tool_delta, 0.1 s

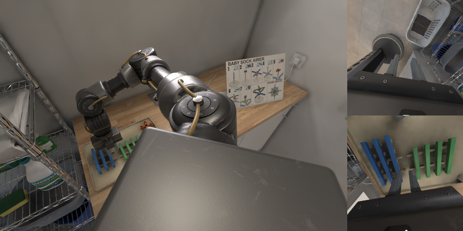R -277 641 395, 0 100 -1, 84 0 54, 21. L -361 601 -173, 0 100 0, -70 0 72, 32. Head -74 46. Camera 1625, 0 72 70, 100 0 0

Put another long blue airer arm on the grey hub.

R496479505500500500500 L499500500 E500500
